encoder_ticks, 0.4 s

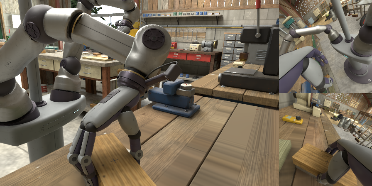R joints 1 51 62 -54 90 152, 598 -452 924, 20 -17 -96, -68 -73 -2, 64, tips 15 8 137, 26 89 138, 6 89 138, -15 89 134. L joints -11 1 105 18 81 -97, 296 206 1054, -1 0 -100, 26 96 -1, 50, tips 16 -18 137, 26 -84 138, 5 -85 138, -15 -85 133. Camera 730 -726 1154, -29 92 -27, 95 31 3
2060,2624,2758,1430,3074,3777,64,15,8,137,26,89,138,6,89,138,-15,89,134,1925,2062,3242,2250,2968,949,50,16,-18,137,26,-84,138,5,-85,138,-15,-85,133

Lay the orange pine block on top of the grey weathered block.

2061,2625,2759,1431,3072,3777,52,16,7,137,26,90,138,5,90,138,-15,90,134,1924,2062,3242,2250,2968,949,50,16,-18,137,26,-84,138,5,-85,138,-15,-86,133
